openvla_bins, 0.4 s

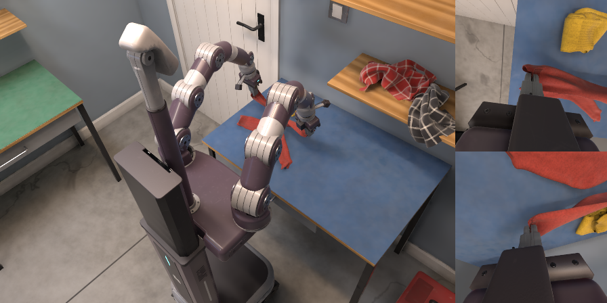R 341 -81 1583, 27 48 83, -56 -63 54, 3. L 125 -279 1781, 24 51 82, 70 50 -51, 3. Base. Camera 2066, -9 -64 -76

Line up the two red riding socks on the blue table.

129 129 129 126 124 122 7 128 128 128 128 128 128 1 128 128 128
